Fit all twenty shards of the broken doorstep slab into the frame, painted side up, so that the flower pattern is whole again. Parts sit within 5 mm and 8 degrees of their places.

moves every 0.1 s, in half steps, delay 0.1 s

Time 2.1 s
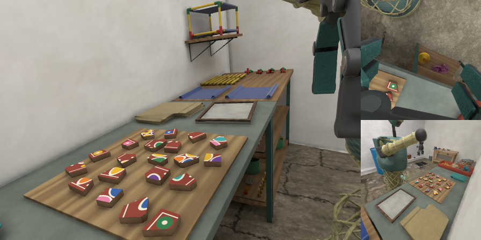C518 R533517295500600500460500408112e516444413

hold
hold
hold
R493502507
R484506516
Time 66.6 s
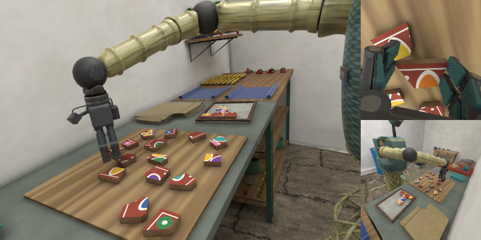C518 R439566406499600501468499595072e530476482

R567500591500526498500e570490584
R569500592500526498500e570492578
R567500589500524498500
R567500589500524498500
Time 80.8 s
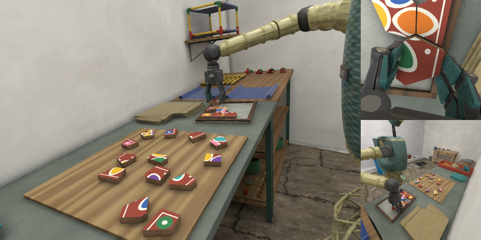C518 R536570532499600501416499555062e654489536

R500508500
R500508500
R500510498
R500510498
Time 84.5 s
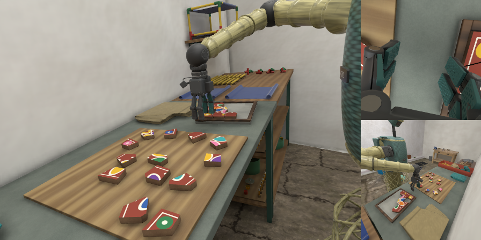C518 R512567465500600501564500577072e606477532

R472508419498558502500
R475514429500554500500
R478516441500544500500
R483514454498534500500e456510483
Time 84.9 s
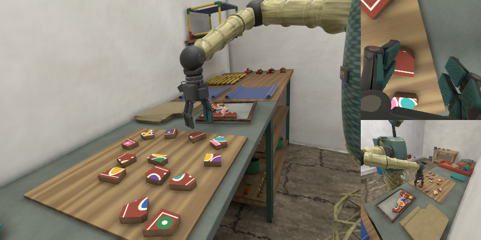C518 R505569446500600501593500538072e585475525

R491510469498522502500
R496506481500512502500
R499502490500506500500
R498500496
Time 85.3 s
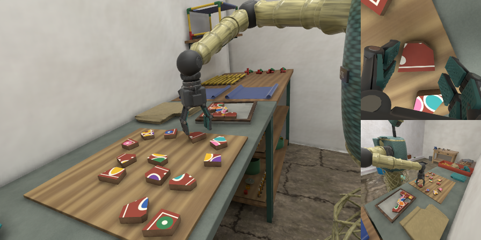C518 R503571440499600500597501524072e581476524

hold
hold
hold
hold
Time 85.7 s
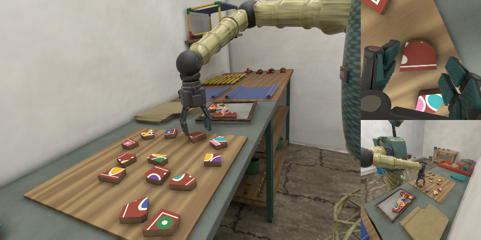C518 R503571440499600500597501523072e581476523

hold
R502500500
hold
R500500500
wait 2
R500504500
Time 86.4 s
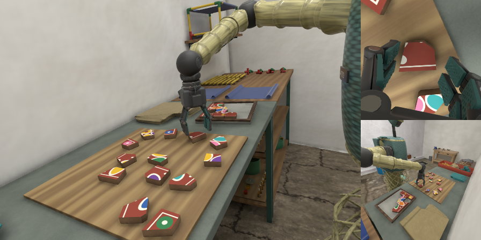C518 R503572440499600500597501523072e581476524

R500508500
R500516498
R498520498
R498516500
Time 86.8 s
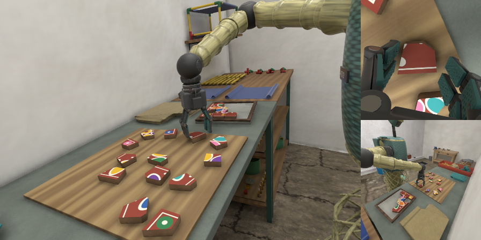C518 R503574440500600500597500523072e580477524

R500510500
hold
hold
R500500500500500500477
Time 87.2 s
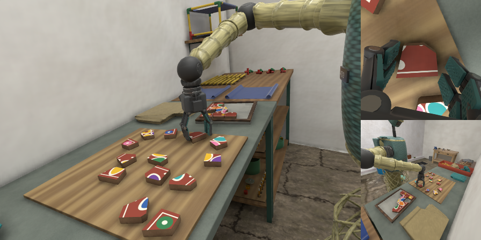C518 R503576440499600500597501523072e580478523

hold
hold
hold
hold
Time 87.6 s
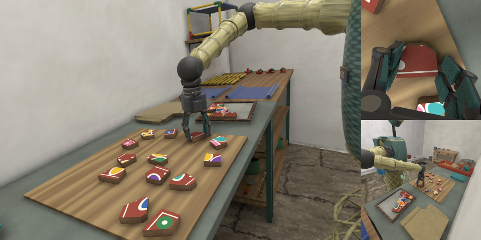C518 R503576440499600500597501523061e580478523

hold
R498490498
R500478500
R505462509500494500500
R510450521500486500500
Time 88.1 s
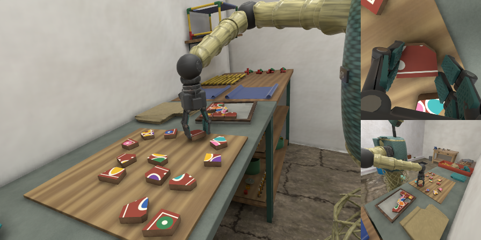C518 R503573440499600500597501523061e580477523

R520458540500476500500e552490520
R528472559500464500500e573502530
R538488578500452500500e587508531
R545496591502446500500e601512533
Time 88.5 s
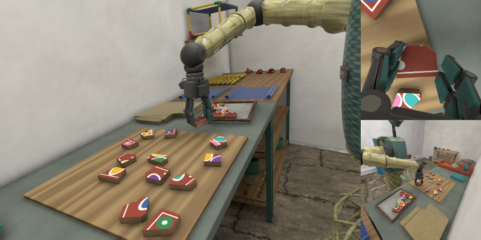C518 R508565451499600500589501545061e592475528

R546498595502442498500e602520529
R546498595502440498500e600516523
R546500595500442500500e601516517
R546500595500442500500e599520512
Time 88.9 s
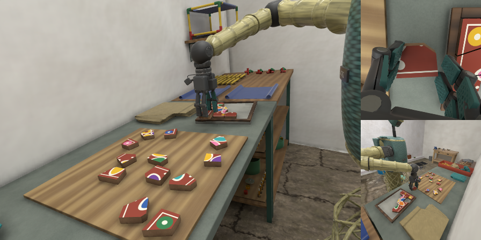C518 R519565472499600500561501579061e615478534

R546498597502440500500e596522508
R546498597502440498500e594526506
R546498595502442498500
R546500595502442500500
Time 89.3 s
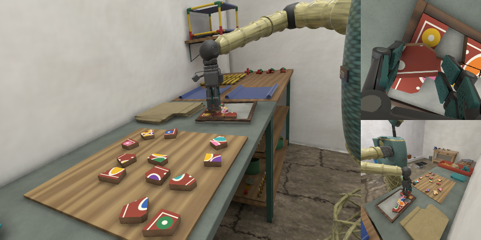C518 R529565494499600500520500598061e637483536

R546500595502440500500
R546498595502440498500
R544500595502442498500
R544504595502442498500
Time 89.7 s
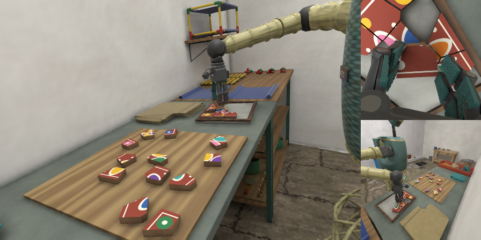C518 R540565516499600500475500597061e655489535

R543508589502444500500
R538512580502450500500
R531514566502460498500
R523512551502468498500
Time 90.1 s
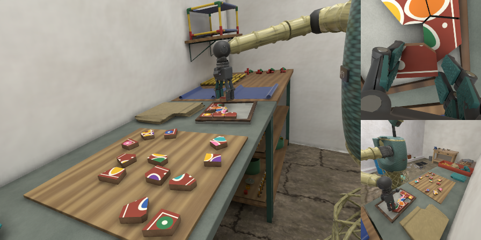C518 R550569536499600500437499578061e669494533

R515508534502478500500
R508504517500488500500
R503500506
hold
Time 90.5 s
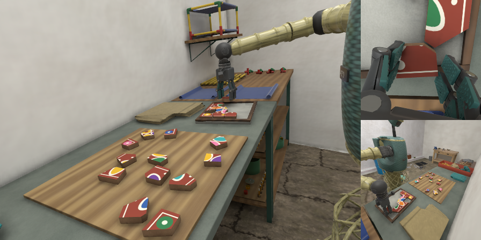C518 R552570542499600500429499570061e671495532

hold
hold
hold
R498498498
hold
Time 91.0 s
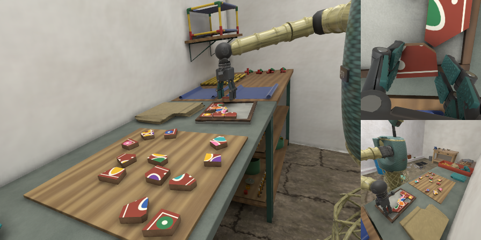C518 R552570542500600501429499570061e671495532

hold
hold
R500498498500498500500
R500500498
R500504498
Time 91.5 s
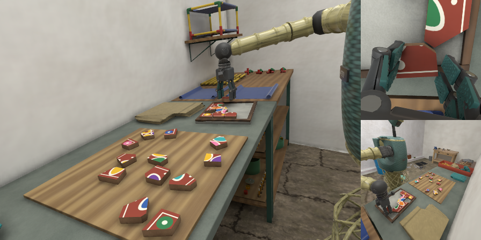C518 R552570542500600501428499570061e671495532

R500508498
R500510498
R500510498
R500508498
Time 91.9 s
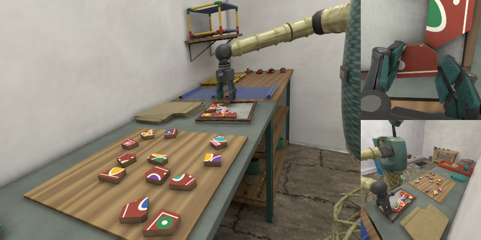C518 R552572541500600500428499570061e671495532

R500508498
R498510500
R498510500
R500506498
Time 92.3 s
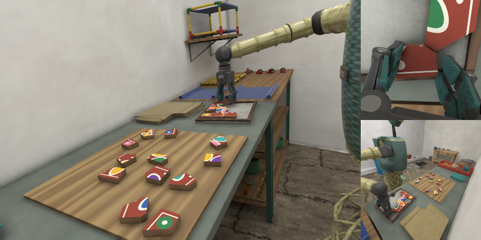C518 R552575542500600500428499570061e670495532

R500502498
R500500498
hold
hold
R500500500500500500510
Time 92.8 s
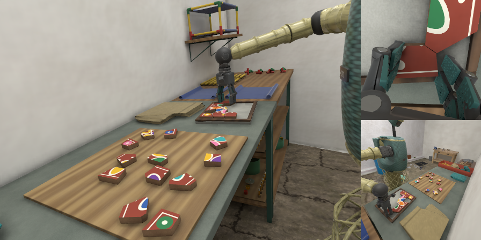C518 R552576541500600500428499570061e670495532

R500500500500500500505
hold
hold
hold
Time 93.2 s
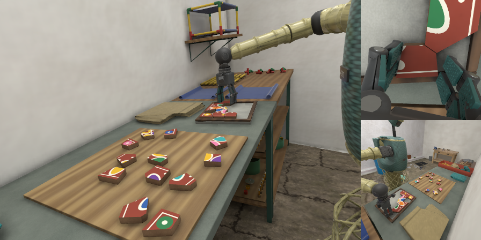C518 R552576542500600500428499570066e670495532

hold
R500490498
R499480494
R494466481
R487458467500500500495
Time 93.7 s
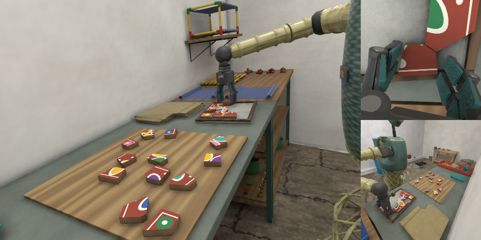C518 R552572540499600500428499570066e670495532

R478464443500498500500
R472476421
R466486406500498498500
R463496398500496498500e450488513
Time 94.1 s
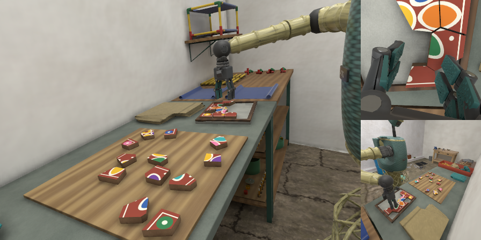C518 R547566527499600501428499569061e667493533

R463500394e445484510
R463502394498498500500e437478509
R461496395498496502500e433480509
R463498394e425476506
